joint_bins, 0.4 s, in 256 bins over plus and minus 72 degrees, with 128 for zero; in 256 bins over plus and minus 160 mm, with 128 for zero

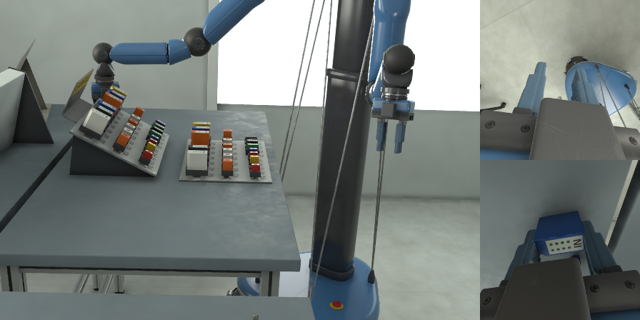R joints 44 38 50 0 -88 -99, 487 -613 41, 0 -1 -100, 82 -58 0, 55. L joints 31 -6 131 0 -114 -25, 361 384 143, 17 10 -98, 12 -99 -8, 36. Torso joints 766. Base. Camera 1663 950 588, -73 -59 -34, -64 77 4

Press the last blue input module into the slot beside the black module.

128 116 156 128 112 144 123 128 128 128 128 128 128 97 128 128 128 128
